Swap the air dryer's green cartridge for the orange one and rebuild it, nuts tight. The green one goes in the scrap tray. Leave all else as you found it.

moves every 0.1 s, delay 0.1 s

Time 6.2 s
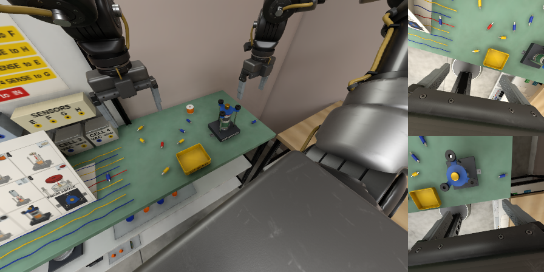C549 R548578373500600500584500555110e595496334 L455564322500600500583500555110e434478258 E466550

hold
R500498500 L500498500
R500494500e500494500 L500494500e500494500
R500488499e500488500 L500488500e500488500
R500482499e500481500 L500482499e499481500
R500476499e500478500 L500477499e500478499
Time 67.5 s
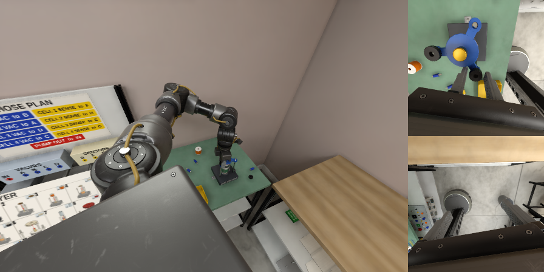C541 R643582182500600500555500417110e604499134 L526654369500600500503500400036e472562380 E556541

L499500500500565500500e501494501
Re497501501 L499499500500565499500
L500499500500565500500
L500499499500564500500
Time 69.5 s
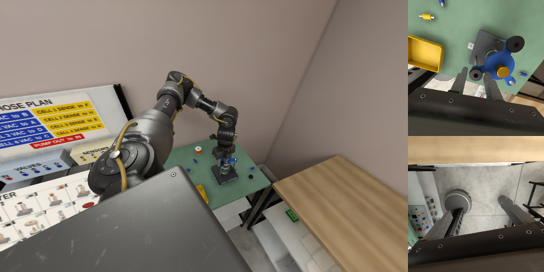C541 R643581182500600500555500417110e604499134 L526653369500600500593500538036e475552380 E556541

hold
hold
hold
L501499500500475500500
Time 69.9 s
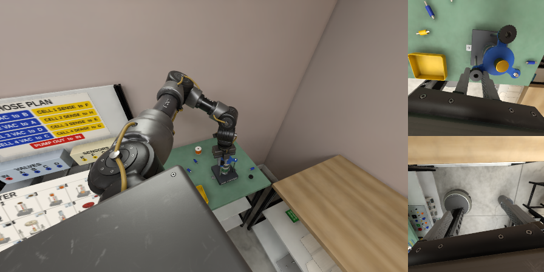C541 R643581182500600500555500417110e604499134 L526653369500600500597500523026e475552380 E556541

L501499500500451500500e499502500
L500499500500437500500
L500499500500436500500
Re500500501 L500499500500435500500e498504500
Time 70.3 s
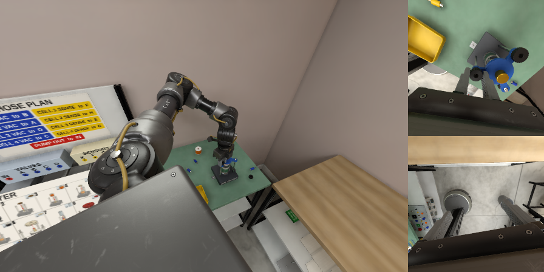C541 R643581182500600500555500417110e604499134 L526654368500600500566500575026e475553380 E556541

L500499500500435500500
L500499500500435500500
L500499499500435500500
L500499499500435500500e500503501
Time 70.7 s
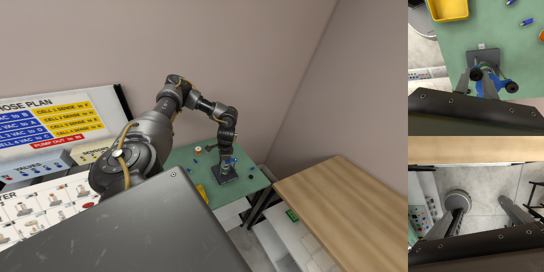C541 R643581182500600500555500417110e604499134 L526653369500600500485500599026e474555380 E556541

L500499499500436500500
L500499499500436500500
L500499499500435500500
L500499499500435500500e500504500
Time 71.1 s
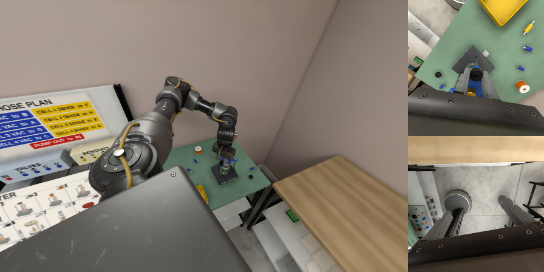C541 R643581182500600500555500417110e604498134 L526653369500600500415500552026e473556380 E556541

L500499498500435500500
L501499498500436500500
L501499498500436500500
L501499498500435500500e500503500
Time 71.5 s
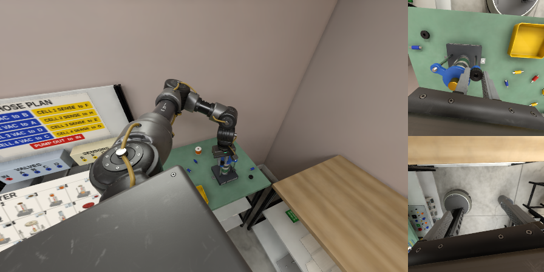C541 R643582181500600500555500417110e604499134 L525654369500600500405500468026e472559380 E556541

L501499498500435500500
L501499499500436500500
L501499499500435500500
L501499499500434500500e499501500
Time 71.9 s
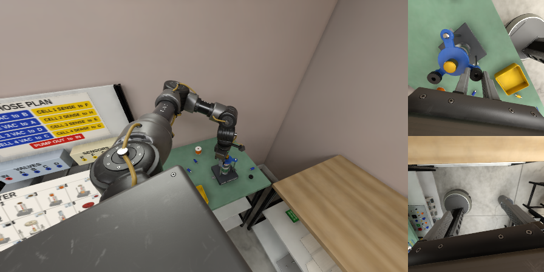C541 R643581182500600500555500417110e604498134 L525653369500600500463500407026e472560380 E556541

L501499499500435500500
L502499499500435500500
L502499499500439500510
L502499500500460500500
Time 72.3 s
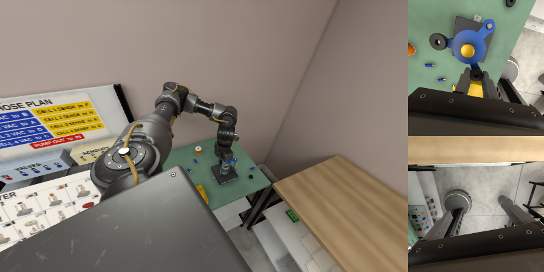C541 R643581182500600500555500417110e604498134 L525653368500600500548500412026e471561380 E556541

hold
hold
L500500499500504501500
L499500500500524500500
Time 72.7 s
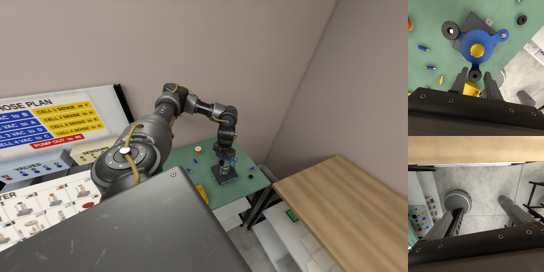C541 R643581182500600500555500417110e603498135 L526653369500600500568500427036e471562380 E556541

L499500500500546500500e502496500
L499500501500561500500
L500500500500565500500
L500500500500565500500e502495500
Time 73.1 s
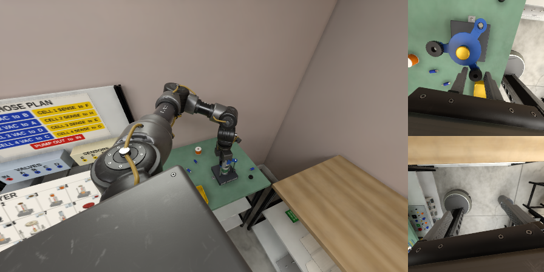C541 R643582182500600500555500417110e604499134 L526654369499600500513500401036e472562380 E556541

Re499502500 L500500499500564500500
L500500500500565500500e503493500
Re498502500 L499501500500565500500
L500498501500566499500e502492501
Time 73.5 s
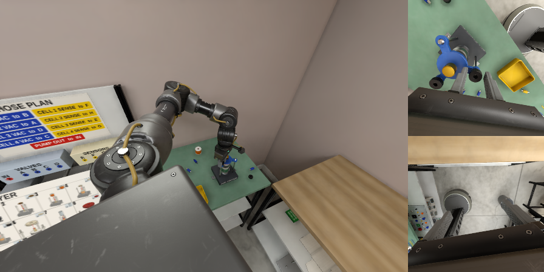C541 R643582182500600500555500417110e604500134 L526654369499600500433499426036e472561380 E556541

L499501499499565500500
L500498500499564500500
L500500500500564500500
L500500500500565499500e502494500
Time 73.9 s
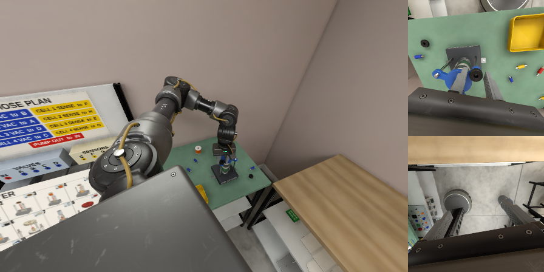C541 R643580182500600500555500417110e603498135 L526652369499600500400499504036e473556380 E556541

L500500500500565500500
L500500500500565500500
L500501499500565500500
L500499500500565499500
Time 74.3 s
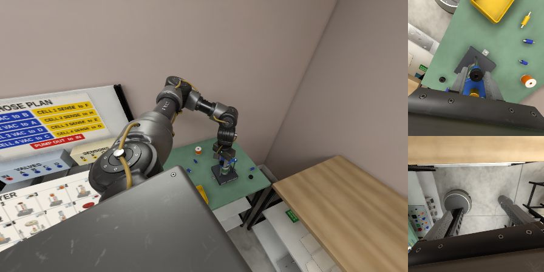C541 R643582182500600500555500417110e604499134 L526654369499600500439500579036e474556380 E556541

L500499500500565500500e502494501
L499500500500564500500
L500500500500564500500
L500500500499564500500e502494500
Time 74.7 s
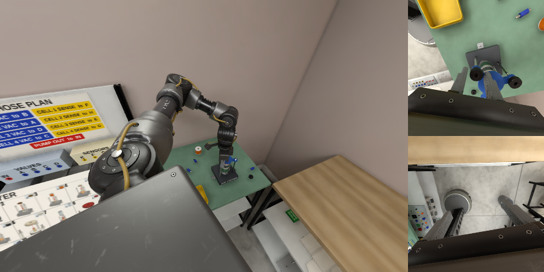C541 R643581182500600500555500417110e604498134 L526653368500600500521500598036e474554380 E556541

L500500500499565500500
L500500500500565500500
L500500500500561500464
L500499500500540500500e502494500
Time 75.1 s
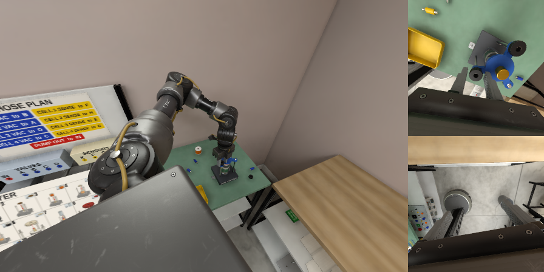C541 R643581182500600500555500417110e604498134 L526653369500600500588500547036e475552380 E556541

L500499500500518500500
L500500500500504500500
hold
hold
L500500500500476500500
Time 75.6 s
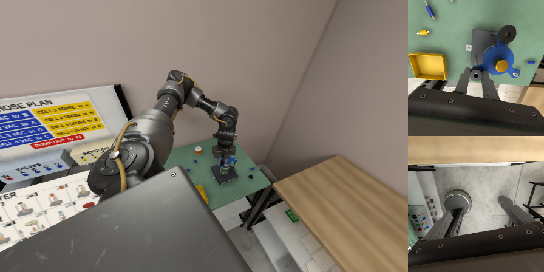C541 R643582182500600500555500417110e604499134 L526653369500600500597500523026e476551380 E556541

L500499500500451500500
L500499500500436500500
Re500501500 L500499500500436500500e498503500
L500499500500436500500
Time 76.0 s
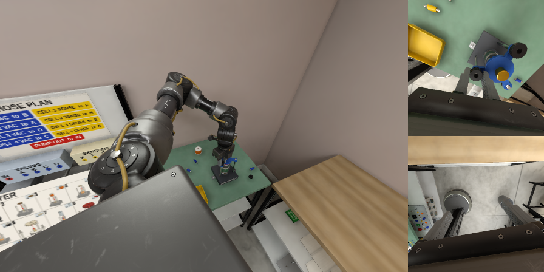C541 R643582182500600500555500417110e604499134 L525653368500600500573501568026e475553380 E556541

L500499500501435500500
L500499500500435500500
L500499499500436500500
Re500500500 L500499499500435500500e500502500
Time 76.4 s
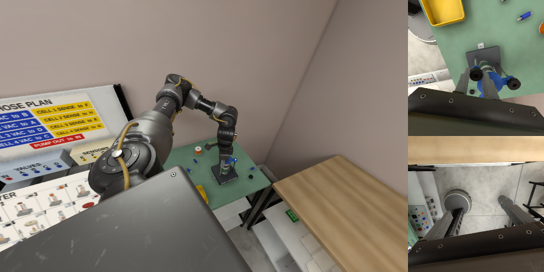C541 R643581182500600500555500417110e604499134 L526653369500600500495500600026e473555380 E556541

L500498499500435501500
L500498499500435501500
L500498499500435501500
L500498499500436500500
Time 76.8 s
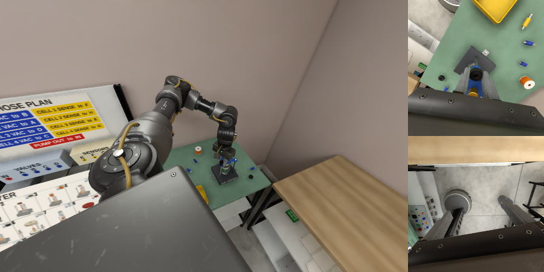C541 R643581181500600500555500417110e604499134 L526653369500600500420500561026e473556380 E556541

L500498498500435501500e500502500
L500498498500435501500
L501498498500435501500
L501498498500435501500
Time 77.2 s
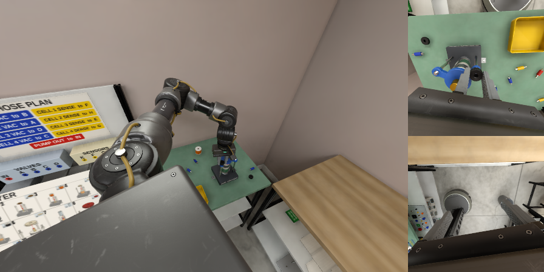C541 R643581181500600500555500417110e604499134 L526653369500600500402500478026e472558380 E556541

L501497498500435500500e500502500
L501497499500435500500
L501497499500435500500
L501497499500435500500
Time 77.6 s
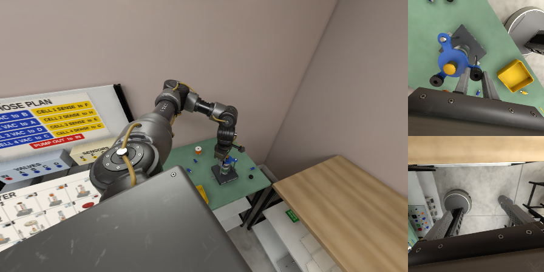C541 R643581181500600500555500417110e604499134 L525653368500600500454500411026e472559380 E556541

L502497499500435500500e501500500
L502497499500435500500
L502497499500439500500
L501499500500459500500
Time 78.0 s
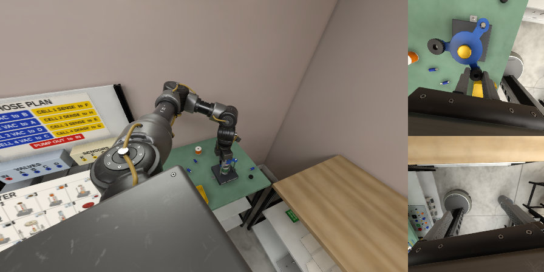C541 R643581182500600500555500417110e604499134 L526653368499600500538500407026e472561380 E556541

L499500500500482500500
hold
L499500500
hold
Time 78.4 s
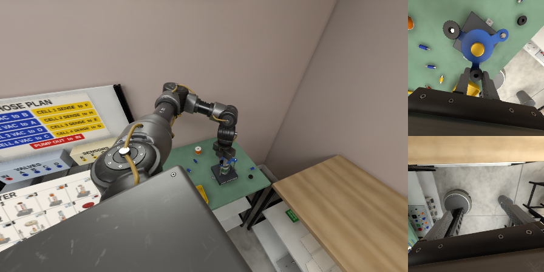C541 R643581182500600500555500417110e603499134 L526652369500600500569500428026e471562380 E556541

L499496502500502500500e499495500
L497490506500505500500e498487501
L491489515500517500500e490484501
L482496526500534500500e482490501
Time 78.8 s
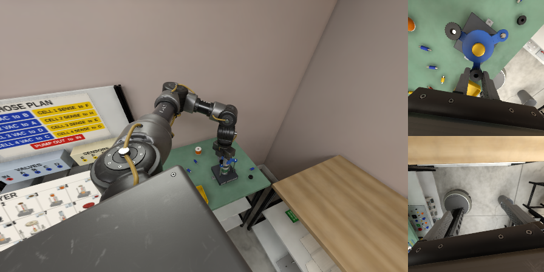C541 R643582182500600500555500417110e604499134 L525651370500600500567500426026e470560380 E556541

L476504536500548500500e477495499
L473511540500555500500
L474517540500558500500
L474521539500559500500
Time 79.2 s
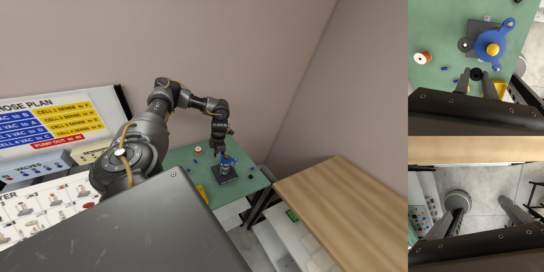C541 R643582182500600500555500417110e604499134 L518652382500600499517500402026e463557380 E556541

L477524537501559499500
L477527535501559499500
L478531532501559500500
L480534530500559500500
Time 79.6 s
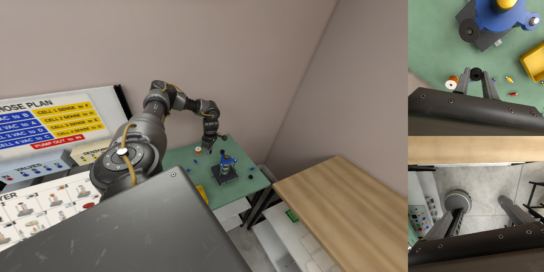C541 R643582182500600500555500417110e604499134 L508661396500600499442499419026e458560380 E556541

L484539526500559500500
L488543520500558499500
L492542513501548499500
L495537507501531499500
